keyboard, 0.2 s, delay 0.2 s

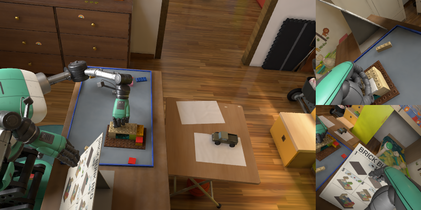R -241 789 503, 0 100 0, 100 0 3, 96, tips 15 -12 123, 21 106 124, 4 106 125, -13 107 122, -28 104 102. L -78 984 822, 1 100 -1, 1 1 100, 0, tips 18 -40 105, 20 -50 106, 6 -44 67, -10 -41 60, -21 -40 54. Base. Camera 1821, 8 71 70, 99 -11 0

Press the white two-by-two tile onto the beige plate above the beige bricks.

L> r13 z6 thumb -2 15 5 index -3 -16 5 middle 0 0 2 ring 0 0 2 little 0 2 3
